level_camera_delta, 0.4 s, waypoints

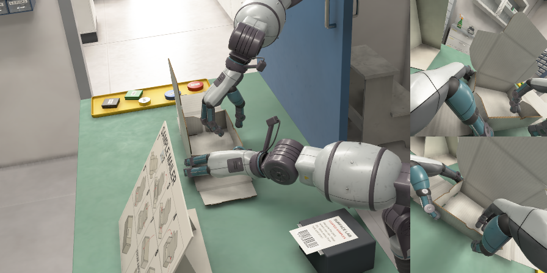R -3 762 1368, 17 99 4, -95 17 -24, 37, tips 22 29 153, 30 87 154, 6 86 154. L -38 783 1225, -21 48 85, 97 0 24, 119, tips 22 20 147, 30 -140 145, 7 -140 148. Base. Camera 1675, -5 50 86, 100 9 0

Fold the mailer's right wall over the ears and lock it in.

R490453509499481502500t500500500i500500500m500500500 L500501500500500499500t498482505i500509503m499513502 B500500500
